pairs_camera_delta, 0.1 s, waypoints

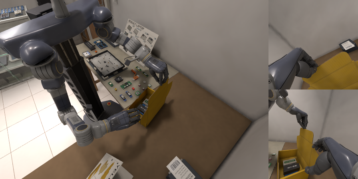R -22 124 653, 45 0 89, 82 -39 -41, 68, tips 15 5 125, 21 88 126, 4 88 125, -13 88 122, -27 90 109. L 141 -36 665, 35 77 53, -70 -16 69, 0, tips 13 -41 123, 21 -48 125, 4 -48 125, -13 -48 122, -28 -50 110. Base. Camera 805, -2 -62 -78

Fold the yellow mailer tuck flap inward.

R: position x=+1 y=+1 z=+0 rotation rx=+0.0 ry=-0.1 rz=+0.0 grip=+1 thumb thumb_x=+0 thumb_y=+0 thumb_z=+0 index index_x=+0 index_y=+0 index_z=+0 middle middle_x=+0 middle_y=+0 middle_z=+0 ring ring_x=+0 ring_y=+0 ring_z=+0 little little_x=+0 little_y=+0 little_z=+0 | L: position x=-5 y=+2 z=+10 rotation rx=+0.5 ry=-0.2 rz=+0.7 thumb thumb_x=+3 thumb_y=-17 thumb_z=-6 index index_x=-1 index_y=+5 index_z=-3 middle middle_x=+1 middle_y=+6 middle_z=-2 ring ring_x=+0 ring_y=+2 ring_z=+0 little little_x=+1 little_y=+1 little_z=+0 | base forward=+0 left=+0 turn_left=-0.1
